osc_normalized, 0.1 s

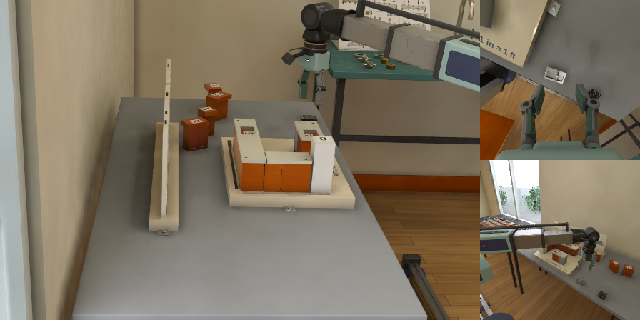R 534 -518 89, 0 0 -100, 54 -84 0, 56. Camera 896 1551 717, -8 -93 -37, -100 6 5

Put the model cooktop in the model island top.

[-0.018, -0.099, -0.012, 0.001, 0.000, -0.110, -0.16]
